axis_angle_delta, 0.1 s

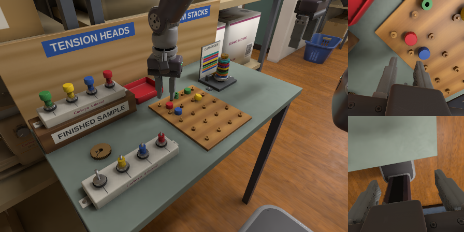R 331 -159 211, 0 0 -100, 0 -100 0, 94. L 531 262 85, -1 0 -100, -80 -61 1, 30. Base. Camera 87 637 454, 58 -53 -62, -67 -74 1

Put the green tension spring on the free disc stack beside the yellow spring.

right position: 0.0 0.0 0.0; rotation: 0.91 -0.42 -0.04 0.1
left position: 2.4 -4.6 -0.8; rotation: -0.04 -0.05 -1.00 10.5
base: 0.0 0.0 0.0
